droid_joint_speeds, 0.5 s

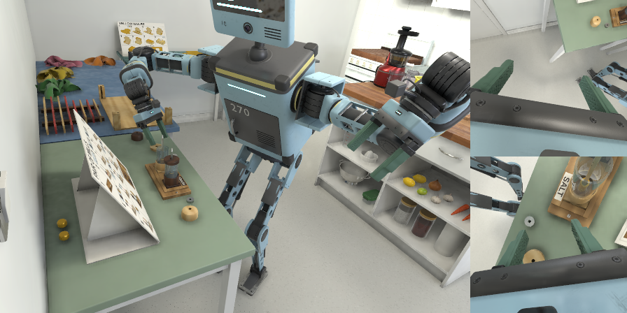R joints 114 75 -97 125 -71 66 -59, 372 -251 98, -11 48 -87, 98 20 -1, 71. L joints 117 67 -40 69 95 -115 -40, 497 527 389, 33 -39 -86, -76 -65 0, 110. Torso joints 402. Base. Camera 1127 622 678, -73 -48 -49, -60 80 11

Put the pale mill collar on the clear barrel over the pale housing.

[-0.20, 0.32, -0.06, -0.05, 0.02, 0.09, -0.69, 0.35, 0.00, 0.00, 0.00, 0.00, 0.00, 0.00, 0.00, 0.00, 0.000, 0.000, 0.000, 0.000]
